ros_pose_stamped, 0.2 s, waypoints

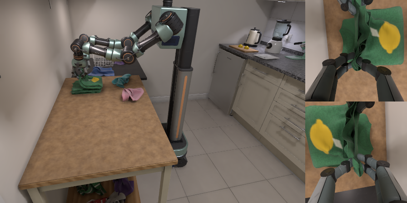R 660 -64 122, 13 25 -96, 99 4 14, 2, tips 0 -10 144, 12 9 146, -12 8 145. L 660 65 128, 13 -25 -96, -99 3 -14, 0, tips 0 9 144, 12 -9 146, -12 -8 145. Base. Camera 373 1306 632, -17 -85 -50, -99 16 5
right_pose: {position: {x: 0.6599, y: -0.0640, z: 0.1219}, orientation: {x: -0.680, y: -0.719, z: -0.136, w: 0.040}}
right_gripper: {position: 0.0018}
right_thumb: {thumb_x: 0.0000, thumb_y: -0.0103, thumb_z: 0.1443}
right_index: {index_x: 0.0115, index_y: 0.0092, index_z: 0.1460}
right_middle: {middle_x: -0.0115, middle_y: 0.0080, middle_z: 0.1453}
left_pose: {position: {x: 0.6595, y: 0.0655, z: 0.1283}, orientation: {x: 0.682, y: -0.718, z: 0.136, w: 0.039}}
left_gripper: {position: 0.0000}
left_thumb: {thumb_x: 0.0000, thumb_y: 0.0085, thumb_z: 0.1436}
left_index: {index_x: 0.0115, index_y: -0.0091, index_z: 0.1458}
left_middle: {middle_x: -0.0115, middle_y: -0.0075, middle_z: 0.1454}
base: {forward: 0.0000, left: 0.0000, turn_left: 0.000}

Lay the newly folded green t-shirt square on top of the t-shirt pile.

right_pose: {position: {x: 0.6726, y: -0.0620, z: 0.1053}, orientation: {x: -0.680, y: -0.719, z: -0.138, w: 0.040}}
right_gripper: {position: 0.0000}
right_thumb: {thumb_x: 0.0000, thumb_y: -0.0011, thumb_z: 0.1399}
right_index: {index_x: 0.0115, index_y: 0.0006, index_z: 0.1428}
right_middle: {middle_x: -0.0115, middle_y: 0.0027, middle_z: 0.1429}
left_pose: {position: {x: 0.6722, y: 0.0684, z: 0.1096}, orientation: {x: 0.679, y: -0.720, z: 0.136, w: 0.043}}
left_thumb: {thumb_x: 0.0000, thumb_y: -0.0004, thumb_z: 0.1396}
left_index: {index_x: 0.0115, index_y: -0.0013, index_z: 0.1427}
left_middle: {middle_x: -0.0115, middle_y: -0.0006, middle_z: 0.1424}
base: {forward: -0.0004, left: -0.0001, turn_left: 0.000}
